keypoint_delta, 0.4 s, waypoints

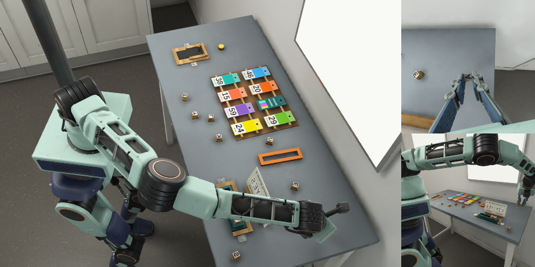R 354 1119 457, 38 88 27, 57 1 -82, 17. Base. Camera 1199, 0 82 58, 100 0 0

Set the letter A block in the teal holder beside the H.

R471444524526502467502501468 B500500500
